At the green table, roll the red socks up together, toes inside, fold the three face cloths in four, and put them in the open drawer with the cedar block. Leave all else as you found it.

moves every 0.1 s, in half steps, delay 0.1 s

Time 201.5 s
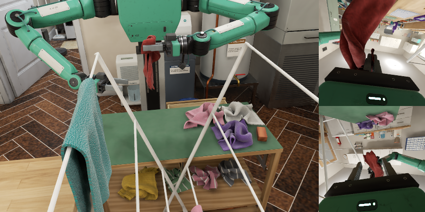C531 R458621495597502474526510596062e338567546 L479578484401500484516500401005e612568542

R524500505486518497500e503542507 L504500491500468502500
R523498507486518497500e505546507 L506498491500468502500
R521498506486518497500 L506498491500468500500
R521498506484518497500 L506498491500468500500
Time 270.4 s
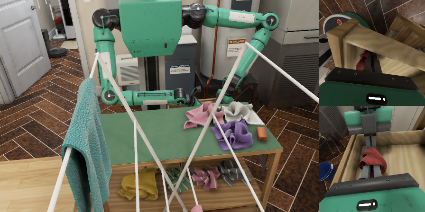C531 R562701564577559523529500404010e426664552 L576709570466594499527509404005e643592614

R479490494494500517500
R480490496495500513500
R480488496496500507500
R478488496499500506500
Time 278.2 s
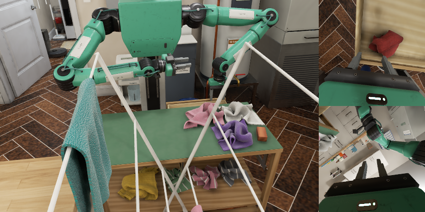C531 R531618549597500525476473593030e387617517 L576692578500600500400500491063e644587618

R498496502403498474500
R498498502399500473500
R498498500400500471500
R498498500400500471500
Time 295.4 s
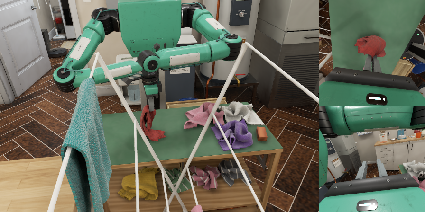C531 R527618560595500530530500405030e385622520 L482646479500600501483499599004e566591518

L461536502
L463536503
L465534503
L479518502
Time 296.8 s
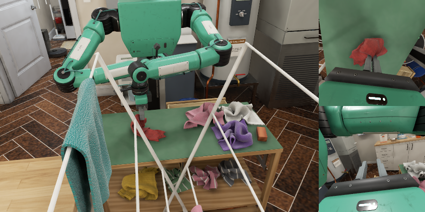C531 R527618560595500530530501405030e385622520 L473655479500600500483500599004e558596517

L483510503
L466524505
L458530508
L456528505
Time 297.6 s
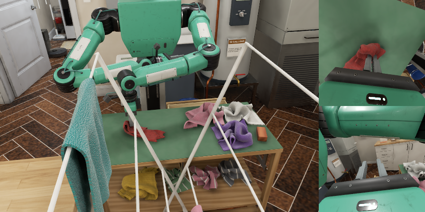C531 R527618560595500530530500405030e386622520 L459665480500600500483500599004e543601518

L466512505
L468510506500500500511
L481506504
L493498503500500500516
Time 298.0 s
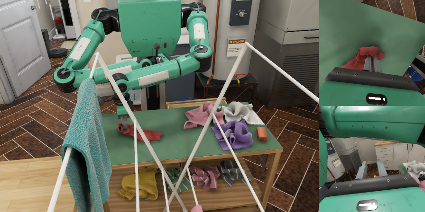C531 R527618560595500530530500405030e386622520 L452668481500600501483499599015e536602518

L500494502
L502488500498502500505
L506468499498504500500
L513448499500506502505
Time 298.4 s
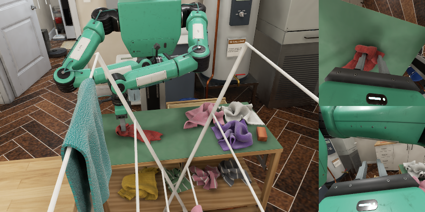C531 R527618560595500530530500405030e385622520 L452666481501600500484500599035e537600518

L515436499500506502500
L521438496500508500500
L539454488500514500500
L562470478500522500500
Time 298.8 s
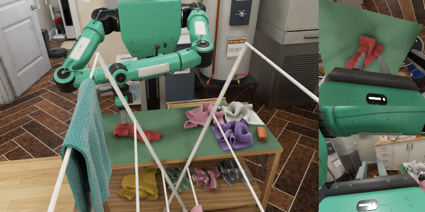C531 R527618560595500530530500405030e385622520 L455653480500600500490500599040e543594516

L573480472500526500500
L575480473500526500500
L570480476500526500500
L566480475500524500500
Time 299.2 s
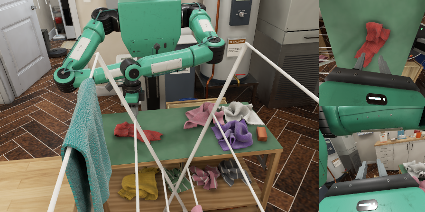C531 R527618560595500530530501405030e385622520 L471649474500600500509500600040e555591516

L542486484500514500500
hold
hold
hold
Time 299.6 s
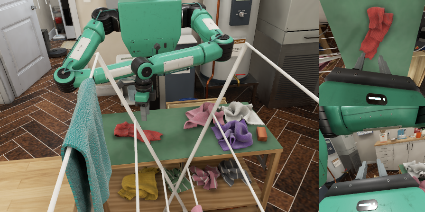C531 R527618560595500530530500405030e385622520 L478647471500600500518500598040e559590517

hold
hold
L498532479500512500496
L495566456500524500492
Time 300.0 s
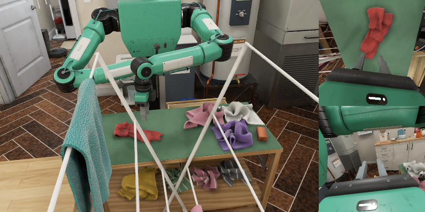C531 R527618560595500530530500405030e385622520 L478649469500600500521500598036e558591517

L494580448500530500500
L496574450498528500500
L498556471498518500500
L502538492
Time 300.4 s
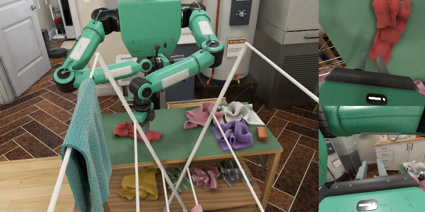C531 R527618560595500530530501405030e386622520 L476665459501600501539499592032e548598517

L502526500
L502524502498500500492
L501514504500500500500
L503504505500500502484
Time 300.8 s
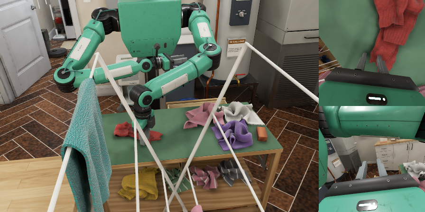C531 R527618560595500530530500405030e386622520 L477670459501600500539499592024e548600517

L503502505
L503500505500500500492
L505502507
L503500507498500500495
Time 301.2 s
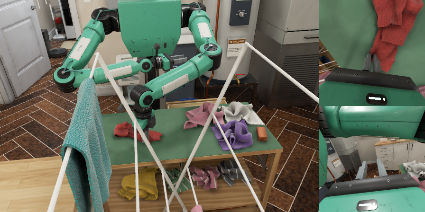C531 R527618560595500530530500405030e385622520 L477670460500600500539499592006e549600517

L503500507
L503500507500500500500
hold
L503498505
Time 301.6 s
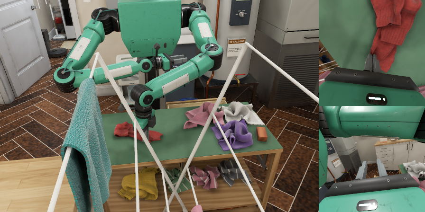C531 R527618560595500530530500405030e385622520 L477670461500600500540500592002e550600517

L507492507
L512486511
L514482511
L513484509
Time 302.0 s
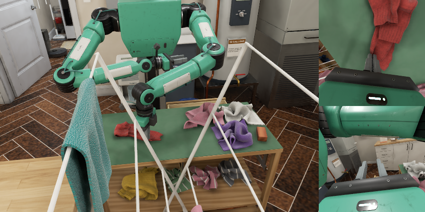C531 R527618560595500530530500405030e385622520 L479668462500600500539500592002e553599517

L505490505
hold
L502498502
hold
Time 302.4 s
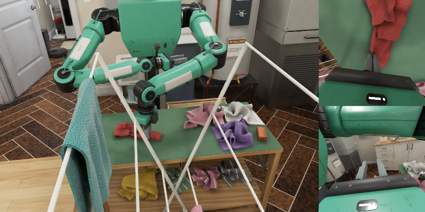C531 R527618560595500530530500405030e385622520 L480667462500600500539500592002e554599517

L503498505
L513498509
L521498515
L527498518
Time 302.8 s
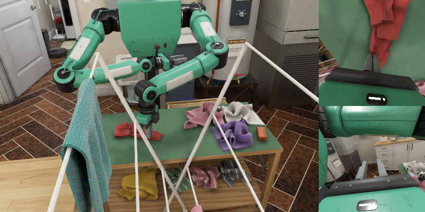C531 R527618560595500530530500405030e385622520 L482667464500600500539500592002e557599518

L527498518
L521500515
L514504511
L510506510
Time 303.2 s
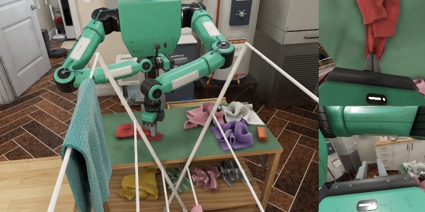C531 R527618560595500530530500405030e385622520 L486668467500600500539500592002e563599519

L511506508500500500510
L506502501500500500508
L501498496500500500509
L497494495
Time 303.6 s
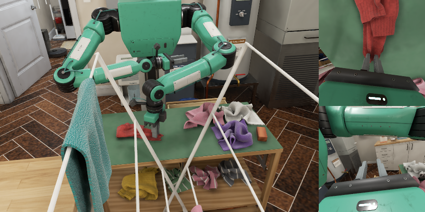C531 R527618560595500530530500405030e385622520 L488669467500600500539500592011e563599519

L497492495500498500512
L499482496500492500500
L500472500500486500500
L500468502500482500500
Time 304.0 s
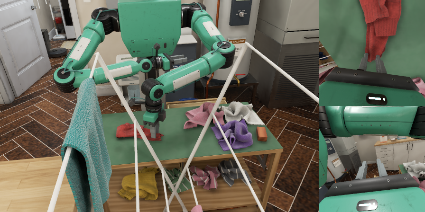C531 R527618560595500530530500405030e385622520 L487665466500600500534500594023e563598519

L500468502500480500500
L502478502500476500500
L504490503500470500503
L504496503500468500500
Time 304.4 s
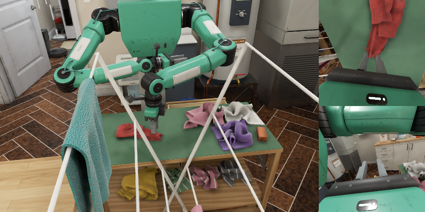C531 R527618560595500530530500405030e385622520 L487661466500600500516500599027e563596518

L504496503500468500500
L504494503500468500500
L504494503500468500500
L504494503500468500500
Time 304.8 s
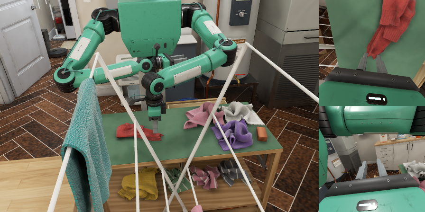C531 R527618560595500530530500405030e385622520 L488660466500600500491500600026e564596519

L503494505500468500500
L504494503500468500500
L504494503500468500500
L504494503500468500500
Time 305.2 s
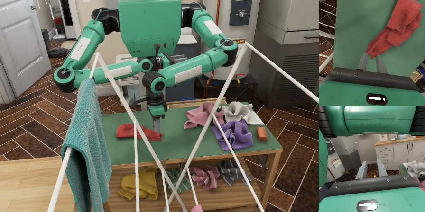C531 R527618560595500530530500405030e385622520 L488659466500600500467499594026e565596519

L504494503500468500500
L504496503500468498500
L503496505500468498503e500508502
L503494505498468500500
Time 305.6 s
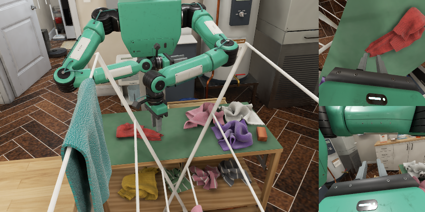C531 R527618560595500530530500405030e385623520 L489659466501600501445500584030e565597519

R502498502 L504494503500468500500
L504494503500468500500
L504494503500468500500
L504494503500468500500
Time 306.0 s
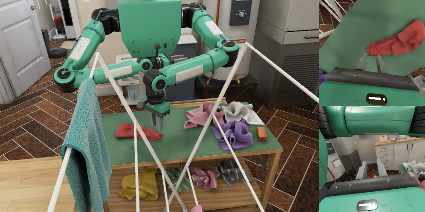C531 R527618560595500530530500405030e386623520 L490658467500600500426500568029e566598519

L504494503500468500500
L504496503500468500500
L504496503500470500500
L502496502500482500500
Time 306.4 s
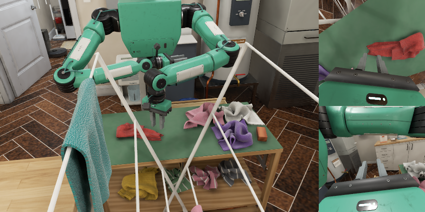C531 R527618560595500530530500405030e386623520 L490657467500600500412500548029e567598519

L502496502500494500500
hold
hold
L500516502500492500504
L500532500500484500508
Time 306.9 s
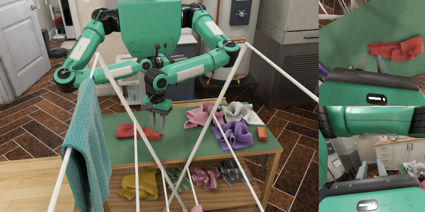C531 R527618560595500530530500405030e386623520 L490657467500600500411500545029e567599520

L500540500500482500500
L500538500498482500500
L500532502
L502526502500496500500
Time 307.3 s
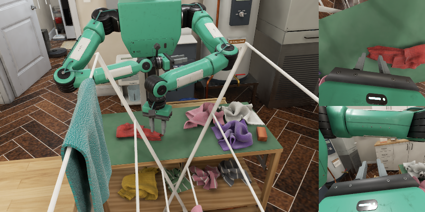C531 R527618560595500530530501405030e386623520 L490666466500600500406500533037e566603520

L502520502
L500518502500500500490
L497512504
L495504503500500500490
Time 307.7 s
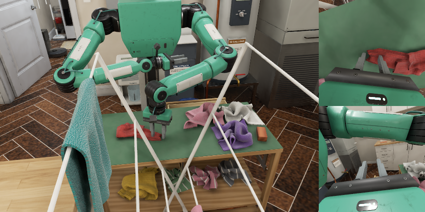C531 R527618560595500530530500405030e386623520 L490670466500600500405500533028e565605521

L497504504500500500490
L495504505500500500490
L497504505500500500491
L497504505500500498493
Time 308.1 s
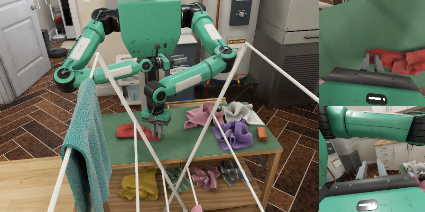C531 R527618560595500530530500405030e386622520 L489670467500600500405499532008e564605521

L497504504
L497502505500500500495
L497502505
L499498504
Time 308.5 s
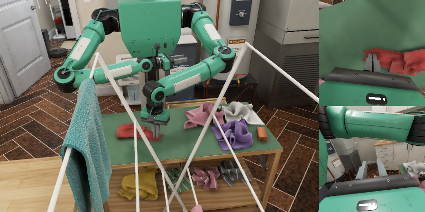C531 R527618560595500530530500405030e386623520 L488670467500600500405500532002e564605520

L495478505
L493456507
L491442506
L493444505
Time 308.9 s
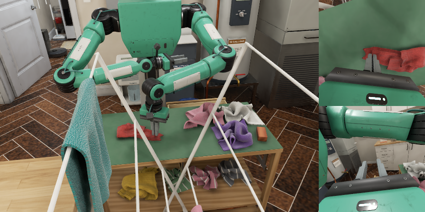C531 R527618560595500530530501405030e386623520 L487664468500600500405500532002e564601520

L495464503
hold
hold
hold
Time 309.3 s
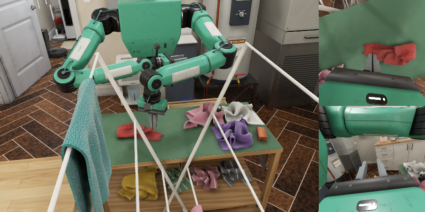C531 R527618560595500530530500405030e386623520 L486658468500600500405500532002e564599519

L506516501
L509536498
L511544494
L509540496498502500500
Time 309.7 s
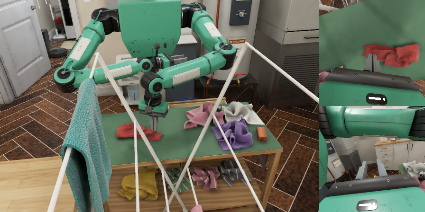C531 R527618560595500530530500405030e386623520 L487663467500600501405500532002e564602520

L502530500
L495518505500500500512
L499508504
L508502500500500500517
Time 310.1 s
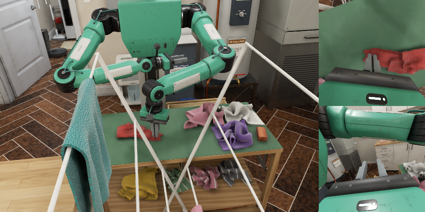C531 R527618560595500530530500405030e386623520 L487669467500600500406500533014e563605520

L515498497
L515498495500500500514
L515498497
L513498497
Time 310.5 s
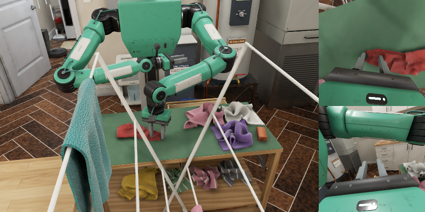C531 R527618560595500530530501405030e386623520 L490670466500600501406500533044e565604521

L510500500
L504506501
L502508502
L502508502
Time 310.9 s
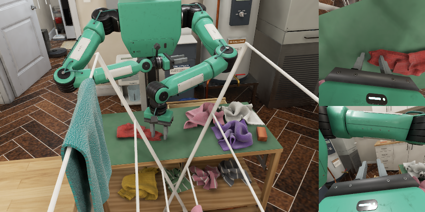C531 R527618560595500530530500405030e386623520 L491670465500600501406500533043e566605521

L502510502
hold
hold
hold
L500504502501500504500
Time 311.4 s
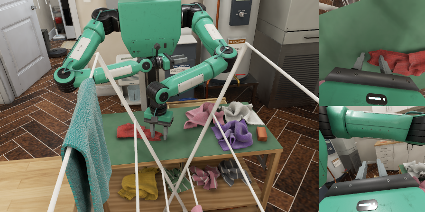C531 R528618560595500530530500405030e386622520 L491670465499600501406499533043e566605521

L497498504502500509500
L495492503504500511500
L495490505504500511500
L497494505
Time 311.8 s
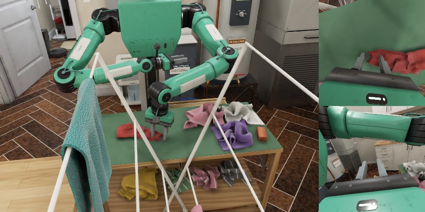C531 R528618560595500530530501405030e386623520 L491670465493600503406492533043e568606522

L497502504500500502500
L498506502
L500508502500500500491
L497504504
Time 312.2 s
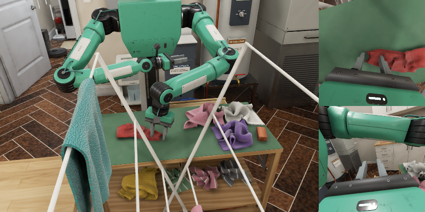C531 R527618560595500530530500405030e386623520 L490670466491599503406490533043e568607522

L495504505500500500490
L491504506
L491504506500500502492
L489504506
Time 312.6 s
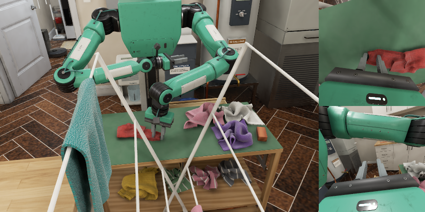C531 R528618560595500530530500405030e386623520 L489671466491600503406490533020e567607522

L493504505502500500494
L493504507
L495506505500500500495
L495506505
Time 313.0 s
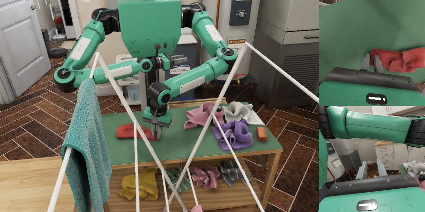C531 R528618560595500530530500405030e386622520 L487670467490599504406489533008e566607522

L497504504500500500495
hold
L497504504
L499502504
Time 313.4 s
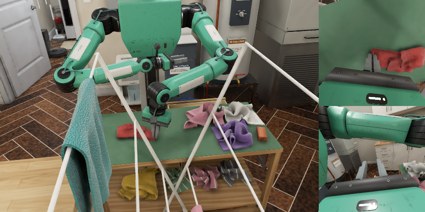C531 R527618560595500530530500405030e386622520 L487670467490599504406489533003e566607522

L499496504500498498500
L497478505497498493500
L495458505496500489500
L495446505497500487500
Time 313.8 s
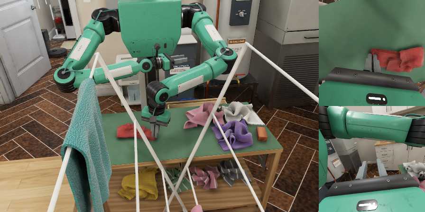C531 R527618560595500530530501405030e386623520 L486667467493600502406493532003e565604520

L495448505497500487500
L497468504
L502488502498500498500
hold
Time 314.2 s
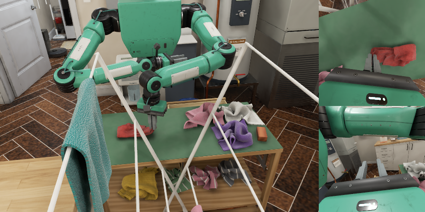C531 R527618560595500530530500405030e386623520 L485659468500600500405500533003e563599519

L502498500
hold
L497492504
L490472508500504500500
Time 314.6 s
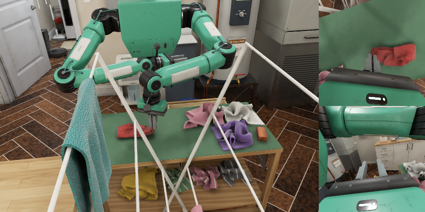C531 R527618560595500530530500405030e386623520 L485659467500600500405500532003e563599519

L481450512500506500500
L477442514500506500500
R502496502500500498500 L475442513500506500500
R502484498501500496500 L475442513500506500500
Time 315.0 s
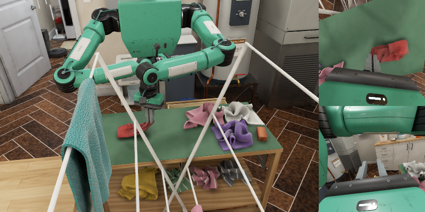C531 R527618560595500530530500405030e386623520 L481649469500600500407500536003e561594517

R504472493502502492500 L477440514
R504468491502502490500 L479442514500504500500
R504468491502502492500 L477442514500506500500
R504466491502502492500 L477444514500506500500
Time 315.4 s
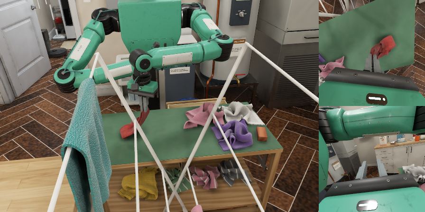C531 R528613558596494529529500404030e386623520 L476636472500600500408500539003e557587516

R504466493502502490500 L479440512500506500500e476478495
R506468493502502490500 L487436514500508500500
R506468491502502490500 L495432515500512500500
R506468491502502492500 L499430514500512500500
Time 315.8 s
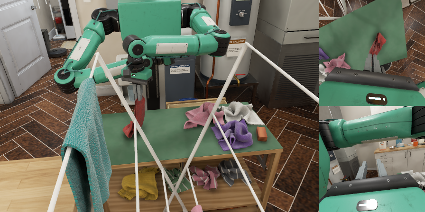C531 R529606556595487527527500404030e387624520 L472623474500600500410500544003e554581515

R504466491502502492500 L499430514500512500500e494446499
R504468491502502490500 L497428514500510500500e496436501
R504472493502502490500 L497430514500510500500e495442503
R503482496 L497432514500512500500e493440505
